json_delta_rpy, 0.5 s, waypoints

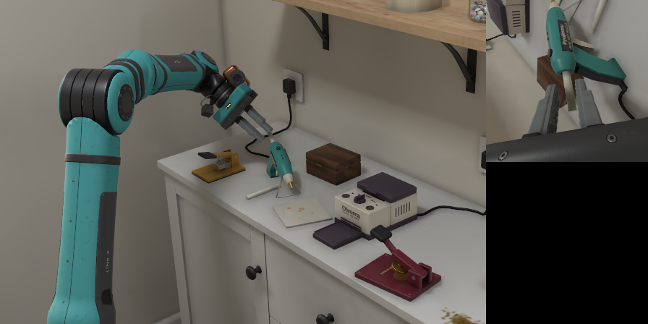R 757 344 119, 38 -66 -65, -41 51 -76, 21. Camera -308 -1172 869, 50 76 -41, 82 -57 -7

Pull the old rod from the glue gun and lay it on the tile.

{"arm": {"position": {"x": 6.2, "y": -10.7, "z": -10.2}, "rotation": {"roll": 0.0, "pitch": 0.0, "yaw": -0.1}}}
